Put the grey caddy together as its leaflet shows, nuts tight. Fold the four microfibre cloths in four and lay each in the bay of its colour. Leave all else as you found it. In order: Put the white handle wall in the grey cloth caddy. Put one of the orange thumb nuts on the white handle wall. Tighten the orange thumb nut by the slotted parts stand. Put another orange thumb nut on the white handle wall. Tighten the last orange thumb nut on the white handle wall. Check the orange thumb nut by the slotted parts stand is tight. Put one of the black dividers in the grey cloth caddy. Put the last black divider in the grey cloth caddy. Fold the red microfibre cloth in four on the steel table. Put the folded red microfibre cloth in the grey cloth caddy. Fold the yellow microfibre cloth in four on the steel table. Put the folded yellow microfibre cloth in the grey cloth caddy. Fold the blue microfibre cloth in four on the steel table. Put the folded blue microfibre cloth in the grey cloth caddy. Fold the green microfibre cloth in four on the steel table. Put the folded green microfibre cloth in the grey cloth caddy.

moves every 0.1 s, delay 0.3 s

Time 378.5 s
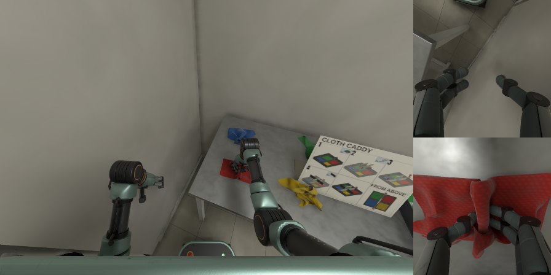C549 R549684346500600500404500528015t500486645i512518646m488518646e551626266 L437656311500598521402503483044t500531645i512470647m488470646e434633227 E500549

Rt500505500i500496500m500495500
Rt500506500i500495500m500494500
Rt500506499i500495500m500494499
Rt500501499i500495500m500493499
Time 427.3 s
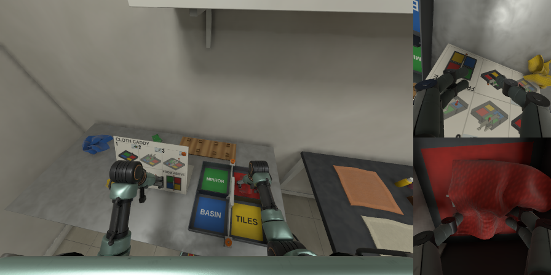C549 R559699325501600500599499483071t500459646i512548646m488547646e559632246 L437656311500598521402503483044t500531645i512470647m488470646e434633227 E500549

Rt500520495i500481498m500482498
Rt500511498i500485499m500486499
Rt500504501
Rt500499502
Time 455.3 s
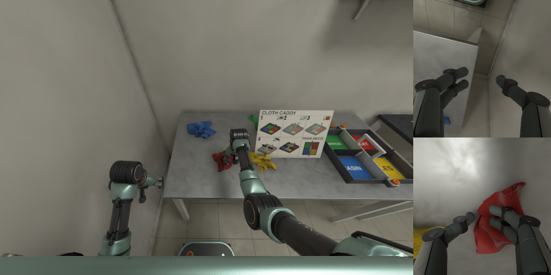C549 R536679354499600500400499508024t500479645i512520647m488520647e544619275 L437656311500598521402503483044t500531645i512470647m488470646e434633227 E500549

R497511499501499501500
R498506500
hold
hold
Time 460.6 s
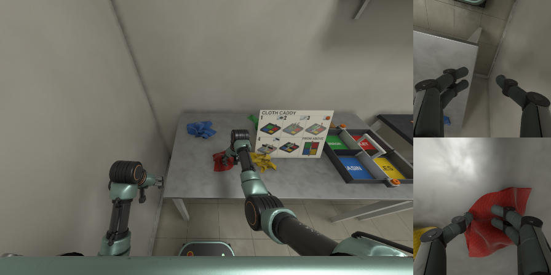C549 R534678354494600500400494501028t500477645i512522647m488523646e545620275 L437656311500598521402503483044t500531645i512470647m488470646e434633227 E500549

R500504499500500501500
R500510499
R501513499
R501512499
R501507499
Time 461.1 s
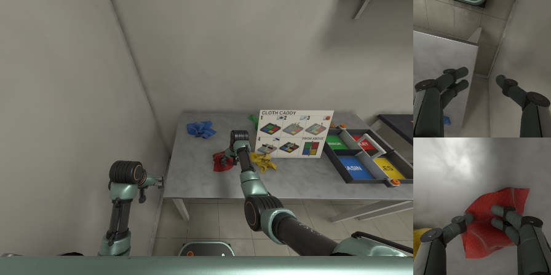C549 R533679354492600500400492500029t500477645i512522647m488523646e545620274 L437656311500598521402503483044t500531645i512470647m488470646e434633227 E500549

hold
hold
hold
R501503498t500504500i500495500m500496500
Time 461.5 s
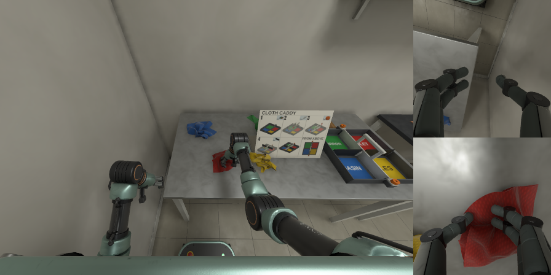C549 R533684354492600500400492500028t500477645i512522646m488522646e545620275 L437656311500598521402503483044t500531645i512470647m488470646e434633227 E500549

hold
Rt500504500m500496500
Rt500504500i500496500m500496500
Rt500504500i500496500m500496500
Ri500496500m500496500
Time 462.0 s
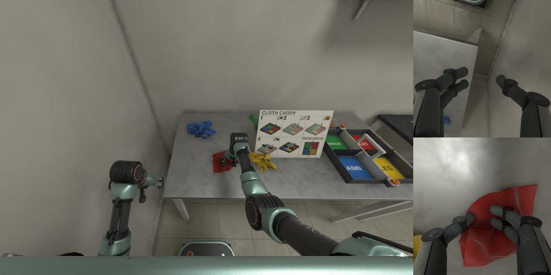C549 R533684355492600500400492500022t500480645i512519646m488520646e545620275 L437656311500598521402503483044t500531645i512470647m488470646e434633227 E500549

Rt500504500i500496500m500496500
Rt500504500i500496500m500496500
Rt500504500i500496500m500496500
Rt500505500i500499500m500496500
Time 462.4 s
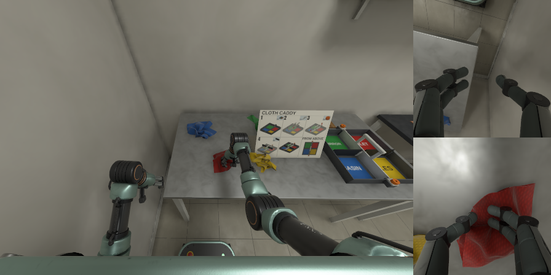C549 R533684355492600501400492500015t500484645i512516646m488516646e545620275 L437656311500598521402504483044t500531645i512470647m488470646e434633227 E500549

Rt500505500i500501500m500495500
Rt500505500
Rt500506500m500495500
Rt500506500m500495500
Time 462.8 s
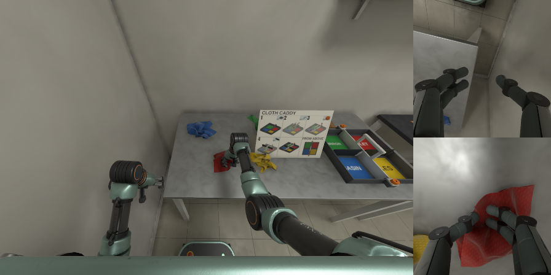C549 R533683355492600501400492500010t500487646i512515646m488513646e545620275 L437656311500598521402504483044t500531645i512470647m488470646e434633227 E500549

Rt500506500m500495500
Rt500502499i500501500m500494499
Rm500494500
Rm500494500
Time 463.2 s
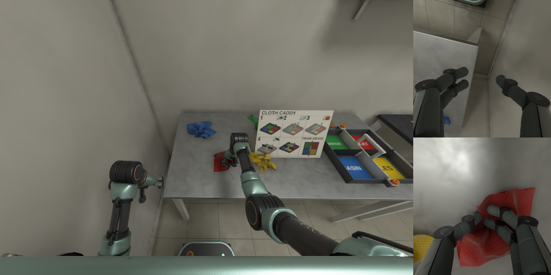C549 R533683355492600501400492500004t500492647i512516646m488510647e545620275 L437656311500598521402503483044t500531645i512470647m488470646e434633227 E500549

Rm500494500
Rt500504498i500499500m500497498
Rt500508497i500496499m500496497
Rt500509496i500495499m500495497
hold
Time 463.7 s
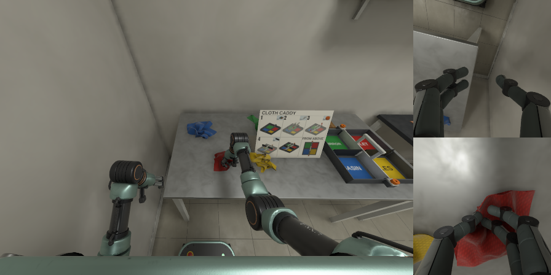C549 R533683355492600501400492500001t500492646i512517646m488504647e545620275 L437656311500598521402504483044t500531645i512470647m488470646e434633227 E500549

hold
hold
Rt500508496i500494498m500493497
Rt500514492i500489496m500488494
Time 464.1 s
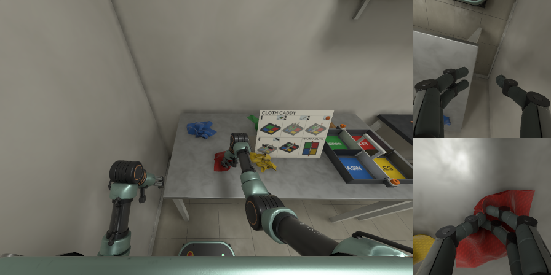C549 R533684354492600501400492500000t500498643i512514645m488502645e545620275 L437656311500598521402503483044t500531645i512470647m488470646e434633227 E500549

Rt500515491i500488495m500487493
hold
hold
Ri500494498
